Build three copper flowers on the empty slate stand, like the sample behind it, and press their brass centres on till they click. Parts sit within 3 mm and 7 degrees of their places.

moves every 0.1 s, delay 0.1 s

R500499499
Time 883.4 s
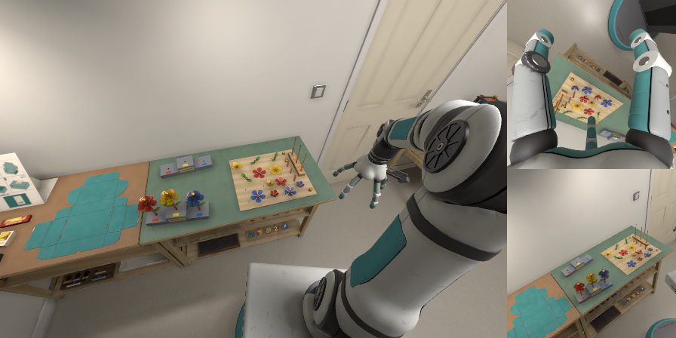C549 R602649358500600500400500506158t500410647i586472647m553573647r447573647l414472647e561533281

Ri502499499l498499499
Ri510497495l490497495
Ri519494490l481494490
Ri518494489l482494489
Ri517495487l483495487
hold
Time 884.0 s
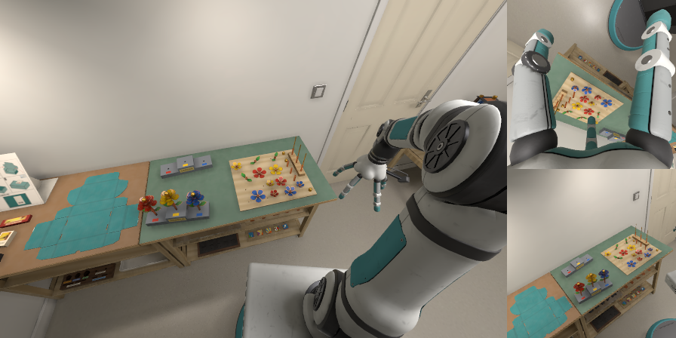C549 R602649358500600500400500506158t500410647i605466636m553573647r447573647l395466636e561533281

Ri509497492l491497492
hold
Ri504499496l496499496
Ri502499498l498499498 B502502502
B508506506
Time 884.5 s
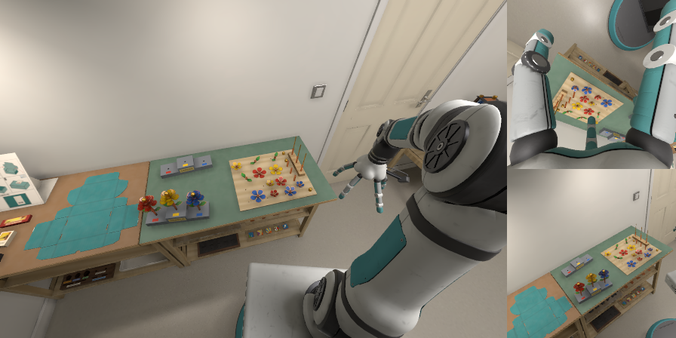C549 R601649358500600500400500506158t500410647i612464630m553573647r447573647l388464630e561533282

B517512511
B526518517
B533524523
B539529527
B543533531
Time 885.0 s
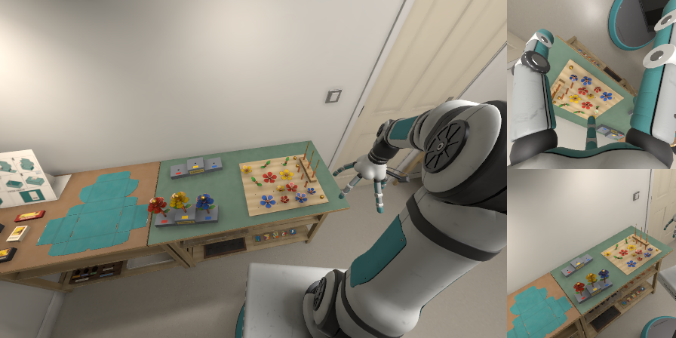C549 R601649358500600500400500506158t500410647i613463629m553573647r447573647l387463629e560533282

B547536533
B549537535
B550537535
B549537535
B546536533
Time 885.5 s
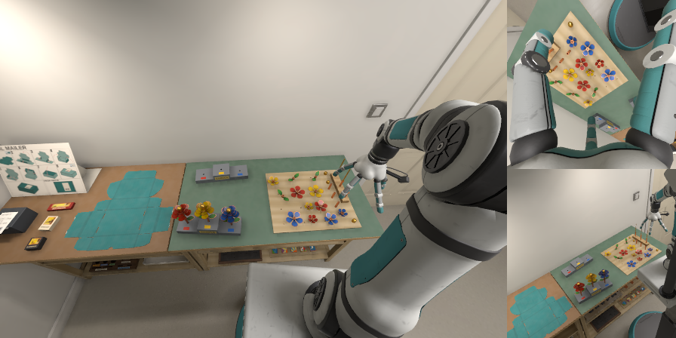C549 R601649358500600500400500506158t500410647i613463629m553573647r447573647l387463629e561533281

B543533531
B538529528
B533524524
B526519518
B518513512
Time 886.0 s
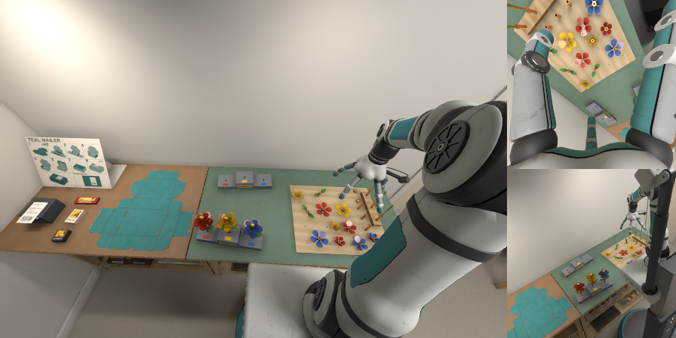C550 R602649357500600500400500506158t500410647i613463629m553573647r447573647l387463629e562532280

B509506507
hold
hold
hold
hold
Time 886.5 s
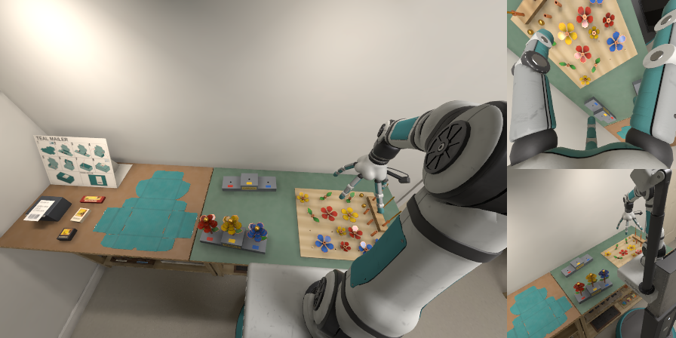C549 R601649358500600500400500506158t500410647i613463629m553573647r447573647l387463629e561533282

hold
hold
hold
hold
R500502499
R500508499e500509500
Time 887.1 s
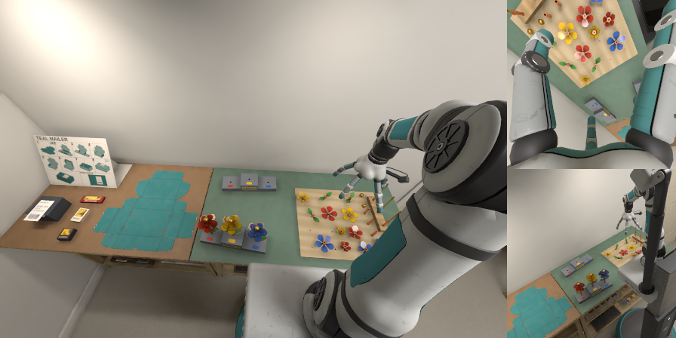C549 R602649358500600500400500506158t500410647i613463629m553573647r447573647l387463629e561533282

R500516499e500518500
R500522498e500522500
R501524499e501522502
R501524499e501522502
R500519499e500521499
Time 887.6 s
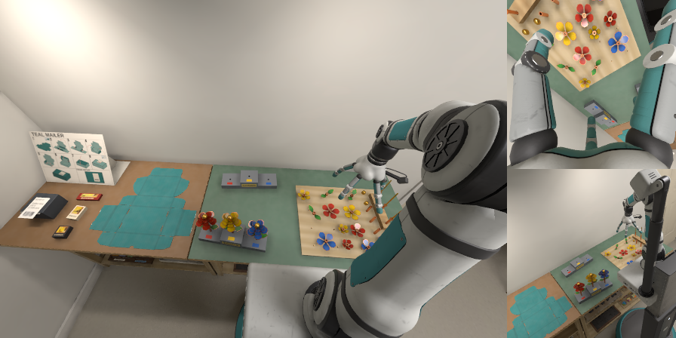C549 R602651358500600500400500506158t500410647i613463629m553573647r447573647l387463629e562534282

R500510498e498516497
hold
hold
hold
hold
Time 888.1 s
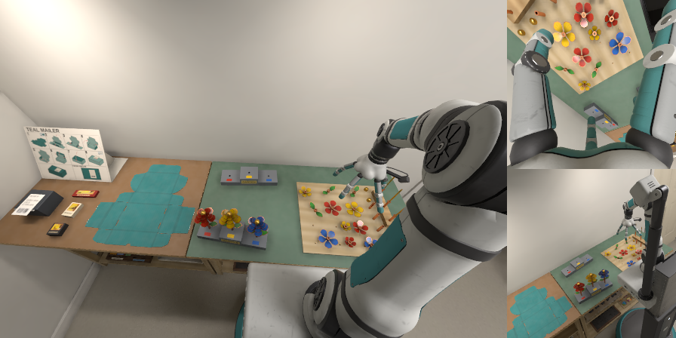C549 R602649358500600500400500506158t500410647i613463629m553573647r447573647l387463629e561533281

R500500499
R501495500t500504500m498497500r502497500
R503487500t500507500m496494500r504494500
R511481504t500509500m495492500r505492500
R522479509t500510500m494492500r506492500
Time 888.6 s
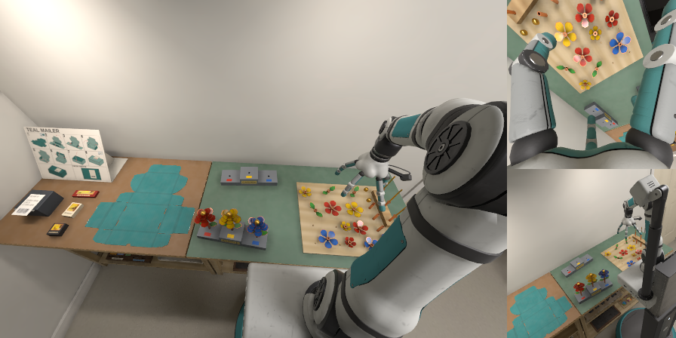C549 R605643360500600500400500506146t500419647i613463629m548565647r452565647l387463629e561532281

R533488514t500509500m494492500r506492500
R541503518t500507500m494492500r506492500
R545515520t500505500m494492500r506492500
R547519521t500505500m494491500r506491500
R547519521t500506500m493491500r507491500
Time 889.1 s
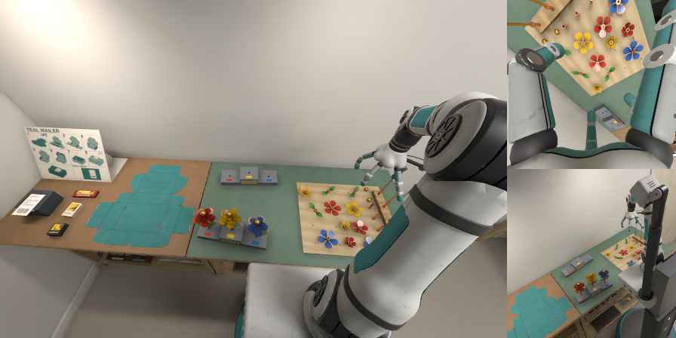C549 R625646369500600499400500506120t500429647i613463629m539554647r461554647l387463629e573540293

R547520521t500507500m493491500r507491500
R548520521t500508500m493491500r507491500
R548520522t500508500m494491500r506491500
R547520522t500508500m494491500r506491500
R547520521t500508500m493491500r507491500
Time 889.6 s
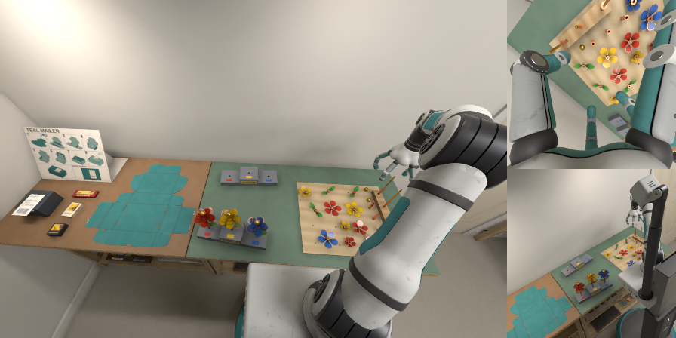C549 R651658381499600499400499506090t500441647i613463629m530540647r470540647l387463629e590557308

R543520519t500509500m493491500r507491500
R536521516t500510500m493490500r507490500
R524520511t500510500m493490500r507490500
R511516506t500510500m493490500r507490500
R503510502t500511499m493491499r507491499
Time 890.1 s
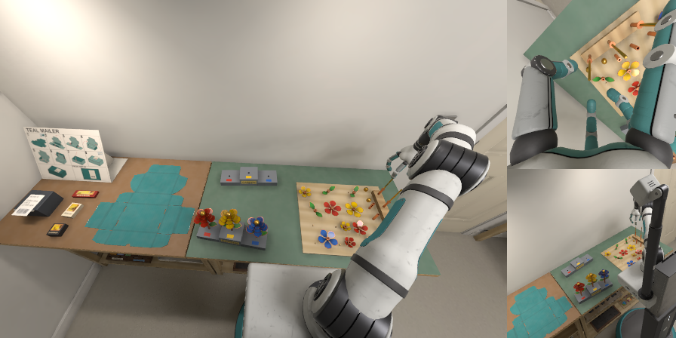C549 R667669389499600499400500506056t500456647i613463629m519526647r481526647l387463629e601577316

Rt500511499m493491499r507491499
Rt500511500m496495500r504495500
Rt500511500m497496500r503496500
Rt500511500m498496500r502496500
Rt500510500
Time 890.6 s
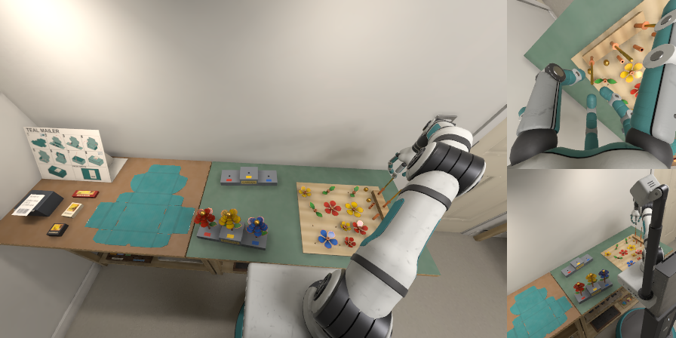C549 R668670389500600500400500506030t500474647i613463629m512517647r488517647l387463629e602577317

Rt500508496i498501502m494492496r506492496l502501502
R498498498t500501500i499500500m499499500r501499500l501500500
Rt500501501
R498498498t500508497i498501501m496495497r504495497l502501501
Rt500500501i501500499m501502501r499502501l499500499
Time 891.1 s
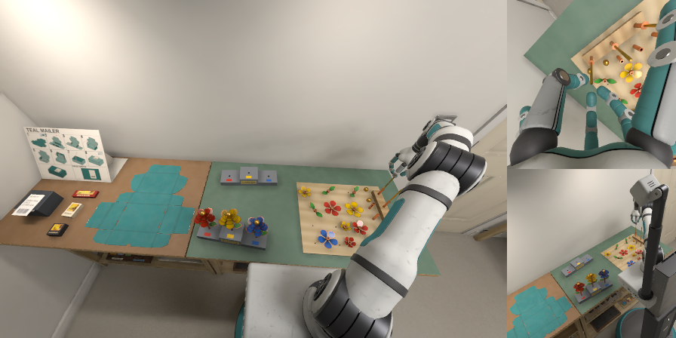C549 R667670389500600500400500506017t500482645i611464630m510513646r490513646l389464630e602577316

Rt500499501i501500500l499500500
R499499499i501500500m503504502r497504502l499500500
R499504500i501500500l499500500
R498511500501500500500
R498522500
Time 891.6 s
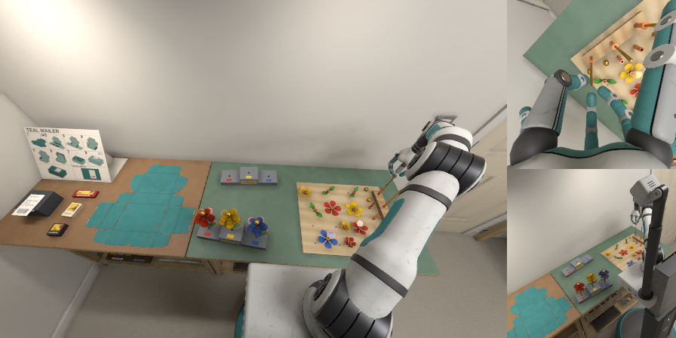C549 R667672389500600500400500506022t500481646i613464629m511515647r489515647l387464629e602577317

R499531499
R500536499
R499535499
R499530499
R499525499
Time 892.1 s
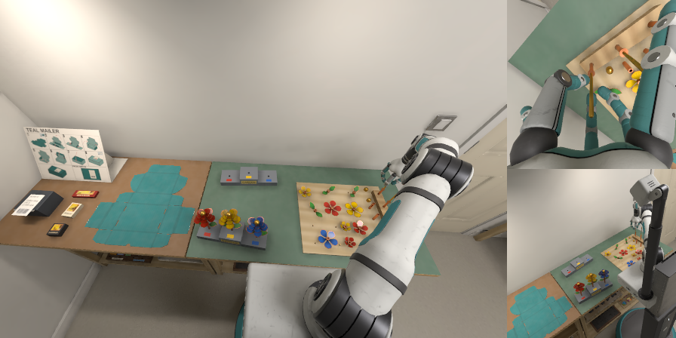C549 R667690389500600500400500506022t500481646i612464630m511515647r489515647l388464630e604586319

R499520499
R499516499
R499510499
R499505499
R499502499
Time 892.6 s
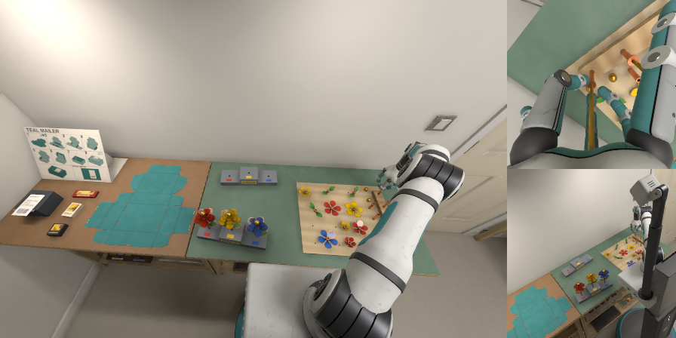C549 R667698389500600501400500506022t500481646i612464630m511515647r489515647l388464630e605590321

hold
hold
Rt500503500m498497500r502497500
Rt500505500m497496500r503496500
Rm497496500r503496500
Rt500505500m497495500r503495500
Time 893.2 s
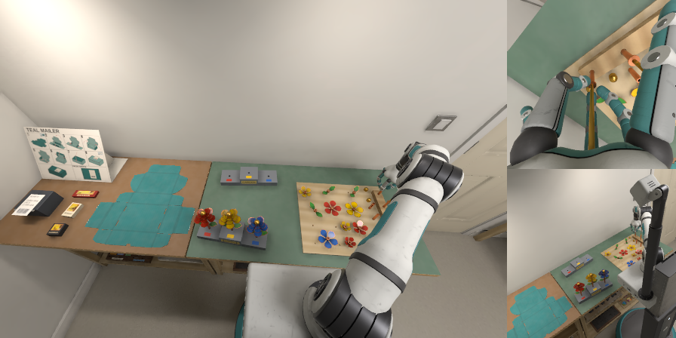C549 R667698389500600501400500506014t500486646i612464630m509512647r491512647l388464630e606591321

Rt500505500m497495500r503495500
Rt500505500m496495499r504495499
Rt500505500m496495500r504495500
Rt500505500m496495502r505494502
Rt500502498i501500499m497497497r502497497l499500499
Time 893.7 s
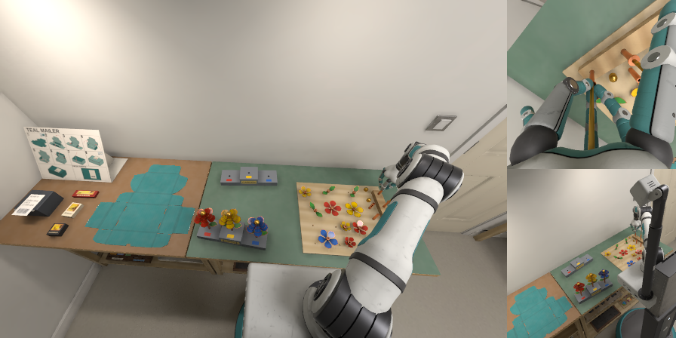C549 R667698390500600501400500506002t500491648i612464630m506507650r494507651l388464630e606590321

Rt500505496i498500501m496495494r504495494l502500501
Rt500508494i495502505m496495493r504496492l505502505
Rt500507495i493502506m496496495r504496495l507502506
Rt500506496i494502505l506502505
Ri495502504l505502504
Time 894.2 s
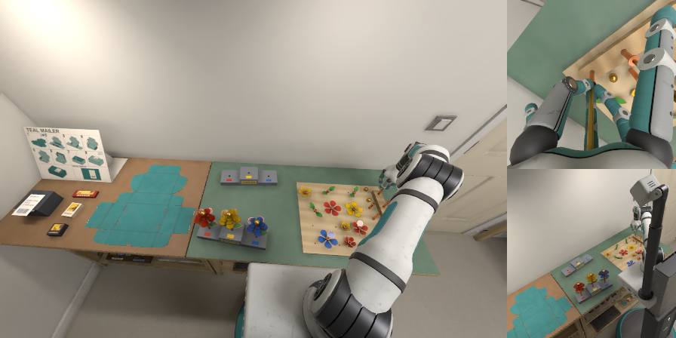C549 R667698389500600501400500506002t500491646i604466637m506507647r494507646l396466637e606591321

hold
R498497498
R498489498i498500501m497495497l502500501
R499474499
R499457499
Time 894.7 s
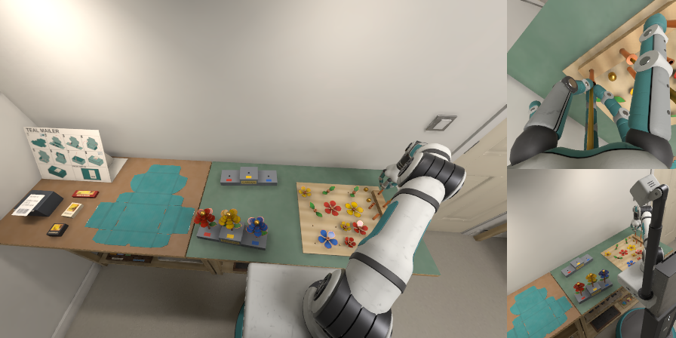C550 R667693389500600501400500506002t500491646i600468640m506507646r495507646l400468640e604587320

R498448499i497501502r503496497l503501502
R495449499
R486458501
R474470505
R461483508
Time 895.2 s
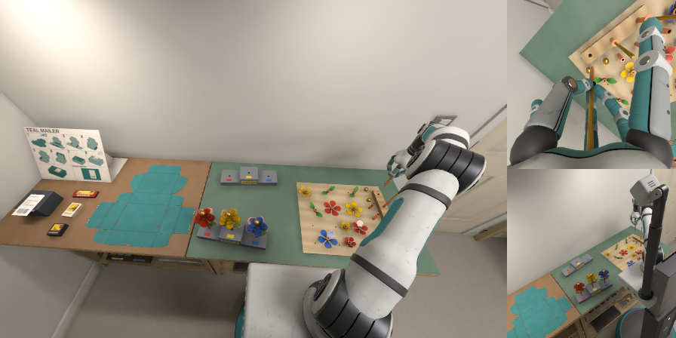C549 R661671390500600501400500506002t500491646i597468642m506507646r495507646l403468642e599573317

R451495509
R446502510
R445504510
R445504510
R445504510
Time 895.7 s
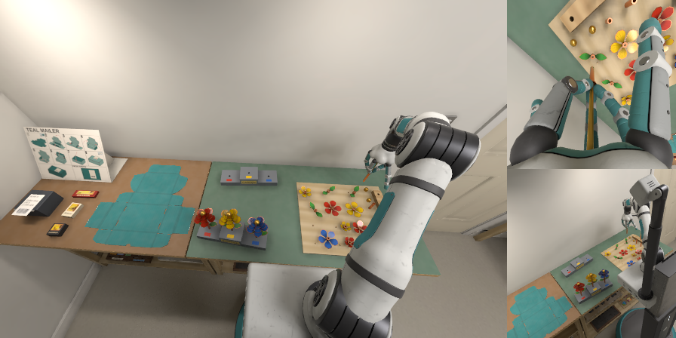C549 R634671396500600500400500506002t500491646i597468642m506507646r495507646l403468642e586563318

R446503510
R446503510
R446504510
R446504510
R446504510
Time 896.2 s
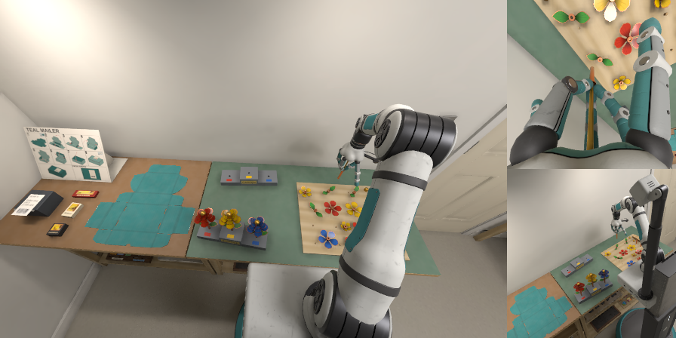C549 R604674402501600500400501506002t500491646i597468642m506507646r495507646l403468642e573558320

R446503510t500507496m498495497r502495497
R446503510
R446504510
R447504510
R447504510
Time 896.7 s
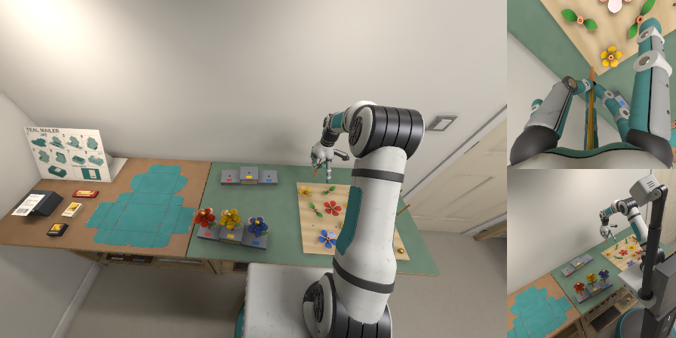C549 R575676408501600500400501506002t500491646i597468642m506507646r494506646l403468642e560558323

R447504510
R447504510
R447504510
R447503510
R447503510
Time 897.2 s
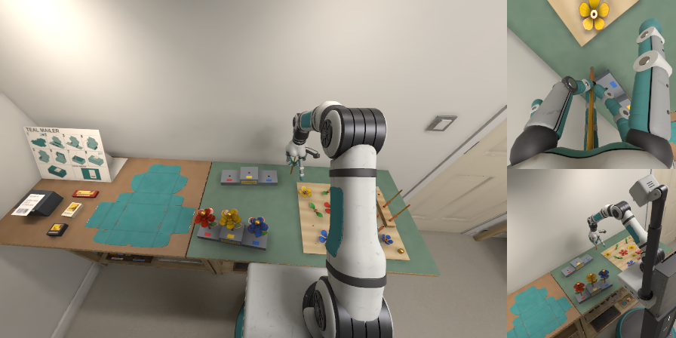C549 R546679414501600500400501506002t500491646i597468642m506507646r494506646l403468642e548562327

R448503510
R454507509500500501500
R464514507
R477517504
R489515501r503497498
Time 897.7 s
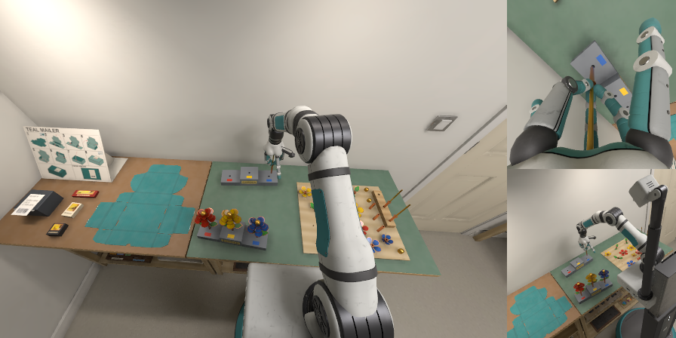C550 R524685419500600500400500506002t500491646i597468642m506507646r494506646l403468642e538570332

R497509499
R500503499
hold
R501499499
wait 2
R502498499
R503498499
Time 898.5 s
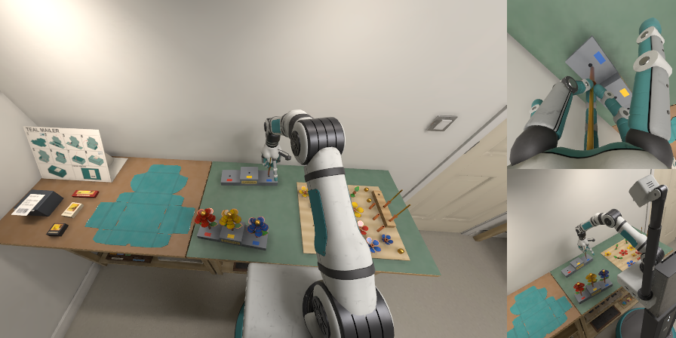C550 R523688419500600500400500506002t500491646i597468642m506507647r494507646l403468642e537571333

R503498499
hold
hold
R501499499
R502501499
R502503500
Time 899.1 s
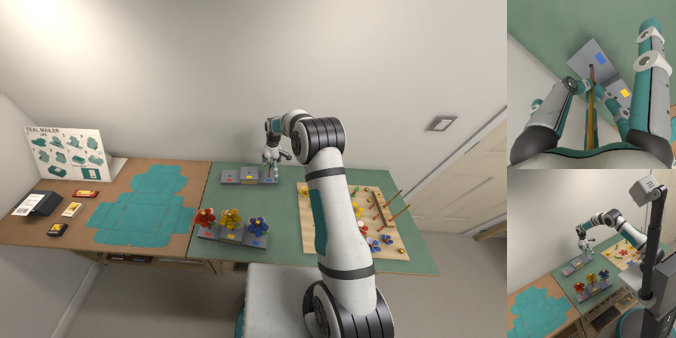C550 R523688419500600500400500506002t500491646i597468642m506507647r494507646l403468642e538571333

R502504500
R501504500
R501504500
R501504499
R501505498
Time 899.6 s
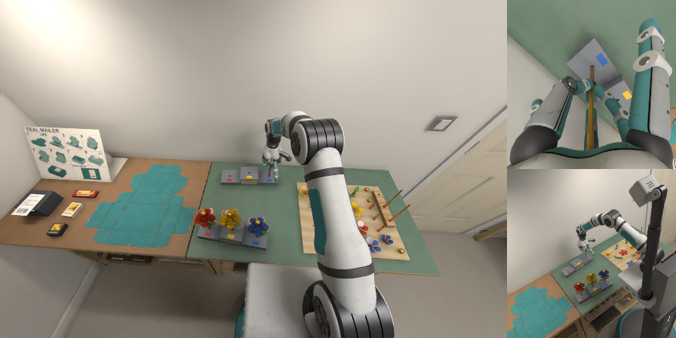C550 R523691420500600500400500506002t500491646i597468642m506507647r494507646l403468642e538573334

R501505498
R501504499r502496498
R501504499
R501505499
R501505498
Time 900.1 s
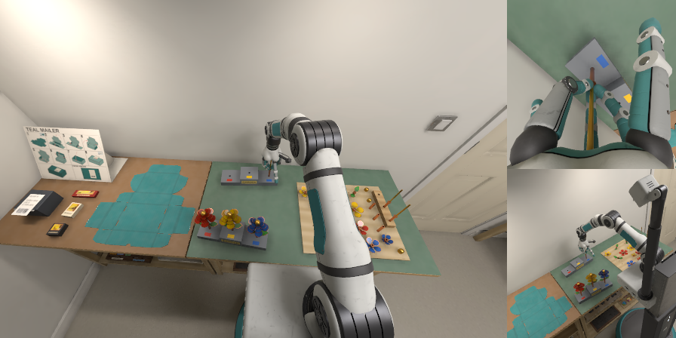C550 R523694419500600500400500506002t500491646i597468642m506507647r494507647l403468642e537575335

R501504498
R500504498
R500505498
R501504498
R501504498
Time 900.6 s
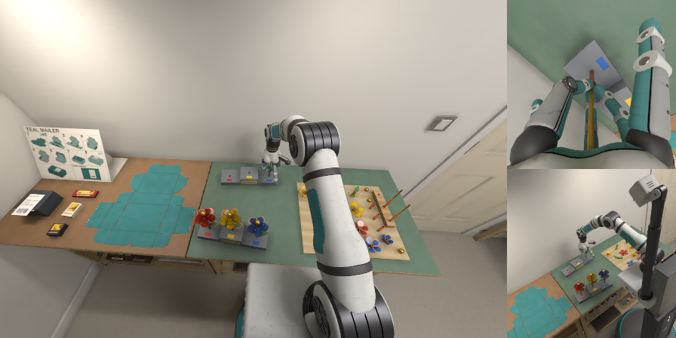C550 R523697419500600500400500506002t500491646i597468642m506507646r494507647l403468642e537576336

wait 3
Rt500504498m499498499r502498498
Rt500501500m500499500r501500500
Rt500499500m500501500r500501500
Rm501501500r499501500
Rt500499499
Rt500499500m501501500r499501500
Rt500495500i501500499m503504500r497504500l499500499
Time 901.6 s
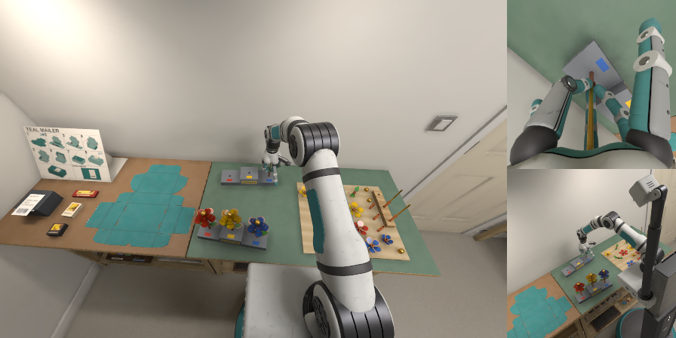C549 R523698419500600500400500506006t500489646i597468642m507508647r493508647l403468642e537577336

Rt500494501i508497494m503505500r497505500l492497494
Rt500496500i510497493l490497493
Rt500498500i511497492r499503500l489497492
Ri509497493l491497493
Rm500501500
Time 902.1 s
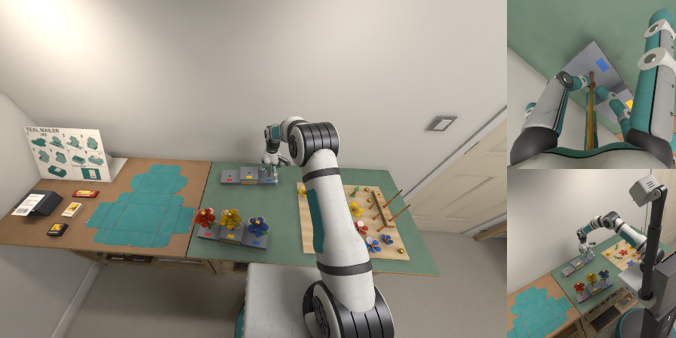C549 R523698419500600500400500506017t500484646i607465634m510513647r490513647l393465634e537577336

Ri504499496l496499496
Ri504499496l496499496
hold
Ri503499498l497499498
hold
R501495499t500498500i502499498m501502500r499502500l498499498
R501488499
R501474499
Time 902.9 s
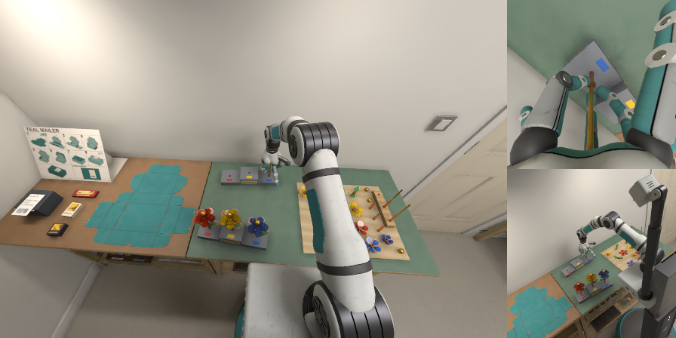C550 R523697419500600500400500506020t500482646i613463629m511514647r489514647l388464629e537576335

R501459499
R500449499
R500446499
R505449497
R514457495
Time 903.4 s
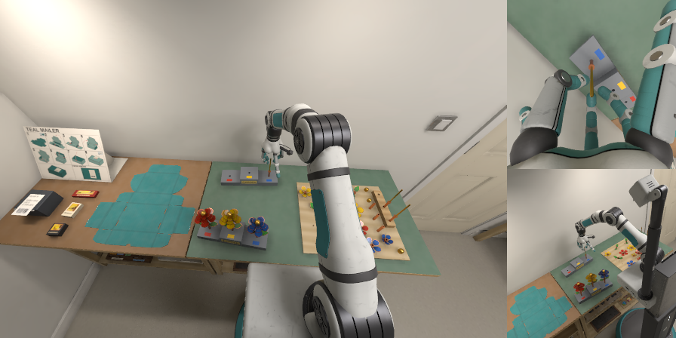C549 R523674419500600501400500506022t500481647i613463629m511515647r489515647l387463629e539563328

R526470491
R537484486
R546492483
R551497482
R552498482
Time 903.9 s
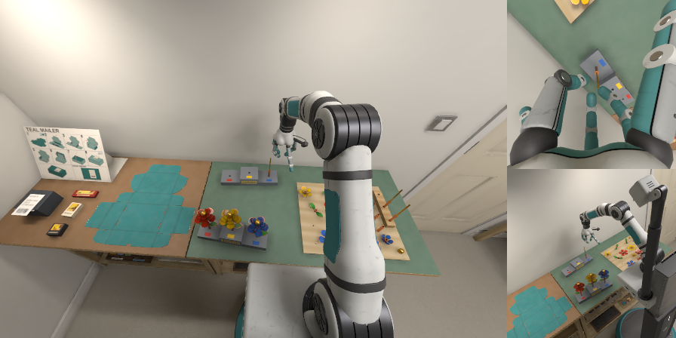C549 R544663412500600501400499506022t500481646i613463629m511515647r489515647l387463629e547554320

R552499481
R553499481
R553499481
R552499481
R552498481
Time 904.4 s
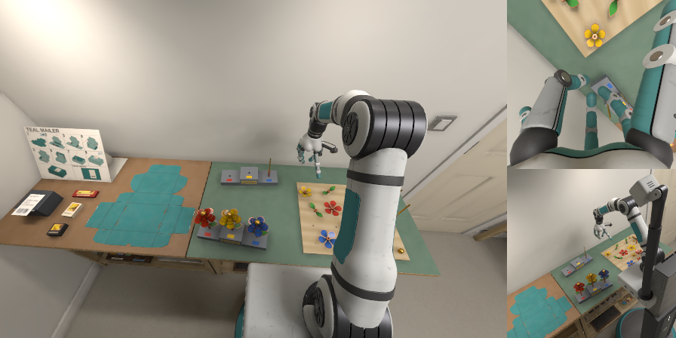C549 R569663403499600500400499506022t500481647i613463629m511515647r489515647l387463629e558549314

R553498482
R552499481
R552499482
R552499482
R552499481
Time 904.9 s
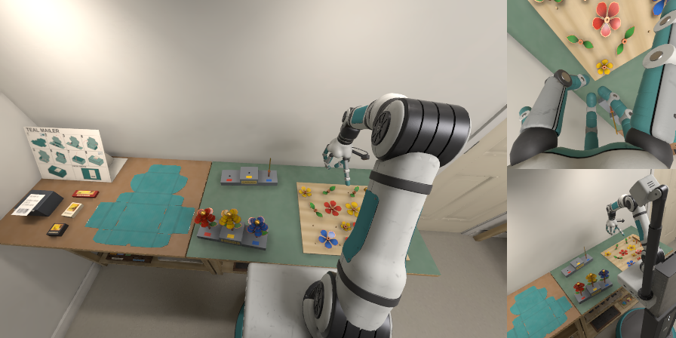C549 R597662394499600500400499506022t500481647i613463629m511515647r489515647l387463629e569548310

R552498481
R552498481500500499500
R551499481
R551500482
R552499482
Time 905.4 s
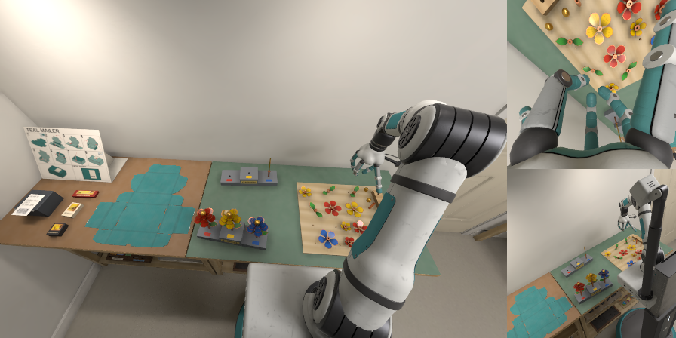C549 R625662384500600500400500506022t500481647i613463629m511515647r489515647l387463629e580551307

R552499481
R551499481
R550498482
R549499482
R543504484
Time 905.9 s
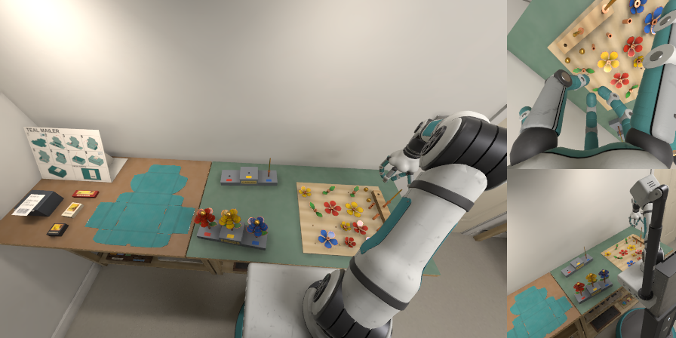C549 R656662374499600500400499506022t500481647i613463629m511515647r489515647l387463629e593557306

R534512487
R522516491
R510515496
R502510498
hold
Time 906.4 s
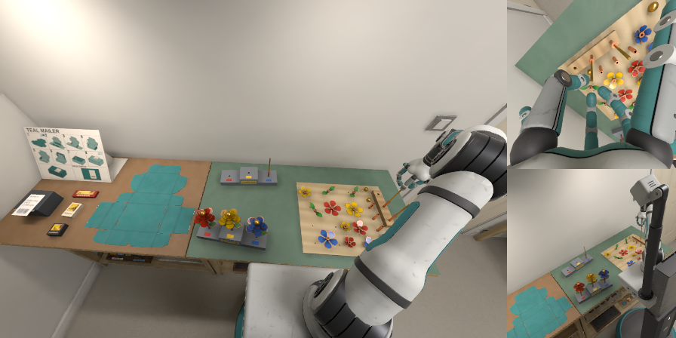C549 R666669370500600500400500506022t500481647i613463629m511515647r489515647l387463629e599563306

hold
hold
hold
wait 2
R497499500
hold
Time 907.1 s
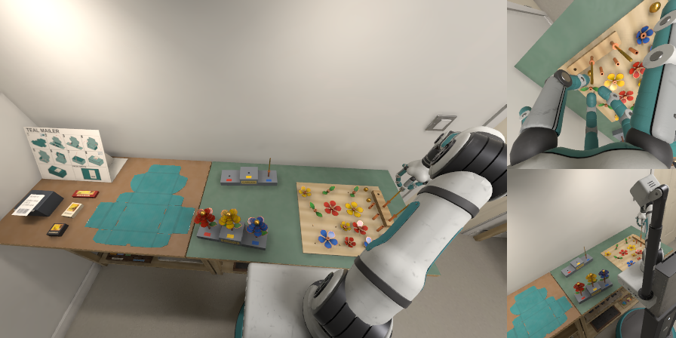C549 R666670370500600500400500506022t500481647i613463629m511515647r489515647l387463629e599563307

hold
hold
R499504498
R499511498
R499523499
R499532499
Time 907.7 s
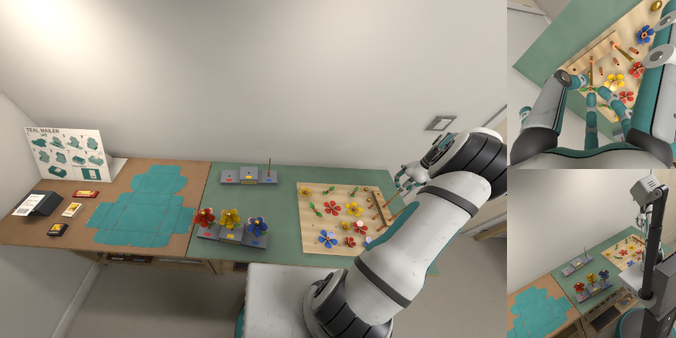C549 R666673370500600500400500506022t500481647i613463629m511515647r489515647l387463629e601565308

R499536499
R499535499
R499531499
R499525499
R499520499
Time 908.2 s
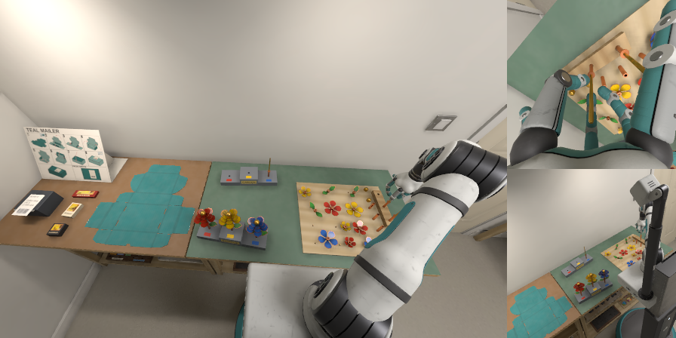C549 R666692370500600500400500506022t500481647i613463629m511515647r489515647l387463629e604574311

R499515499
R499510499
R499505499
R499502499
R499502499
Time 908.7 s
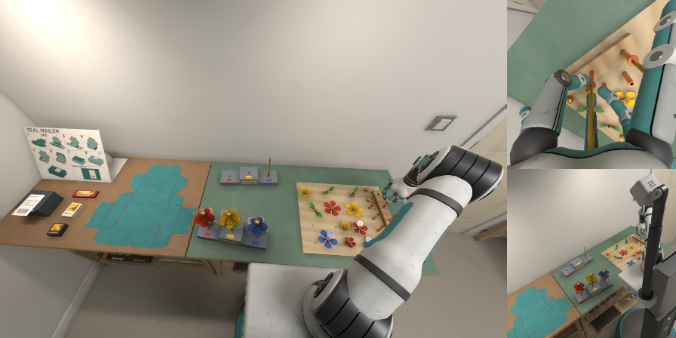C549 R666698371500600500400500506022t500481647i613463629m511515647r489515647l387463629e606576313

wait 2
Rt500502500m499498500r502498500
Rt500505500m497496500r503495500
Rm497496500r503495500
Rt500505500m497495500r504495500
Rt500505500m497495499r504495499
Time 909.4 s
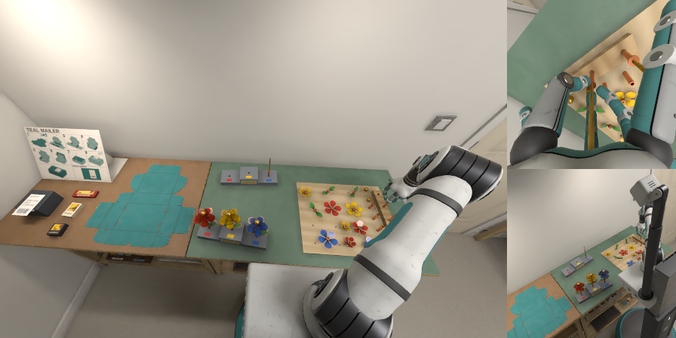C549 R666698371500600500400500506013t500486647i613463629m509512647r491511647l387463629e606577313

Rt500505500m496495499r504495499
Rt500505500m496496500r504494501
Rt500505500m496496500r502497501
Rt500502498m499498498r502497497
Rt500505496i498501502m497496496r504495495l502501502
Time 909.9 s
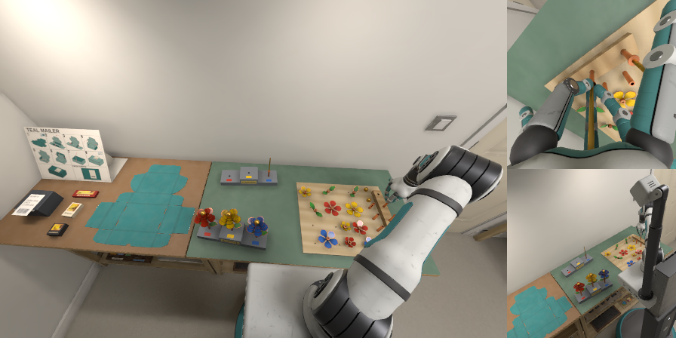C549 R666698371500600500400500506003t500491648i613463629m506508648r494507649l387463629e606577313

Rt500507495i494502505m496495495r505494494l506502505
Rt500506496i493502506l507502506
Ri494502505m496496497l506502505
Ri494502505l506502505
Ri494502505l506502505
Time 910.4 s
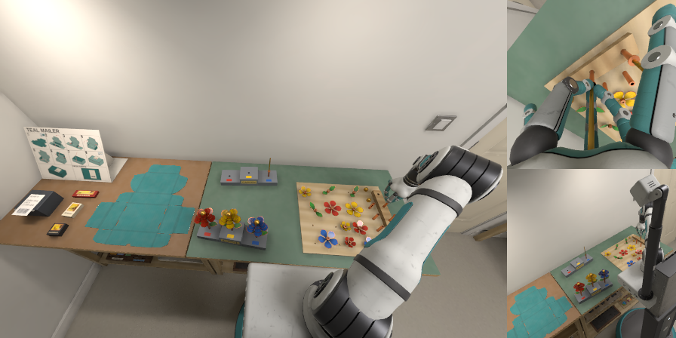C549 R666698371500600500400500506002t500491646i605466636m506507646r494507647l395466636e606577313

R499500498i494502504l506502504
R499493498
R499483498
R499466499t500506497i496501502l504501502
R498453499i495502503l505502503
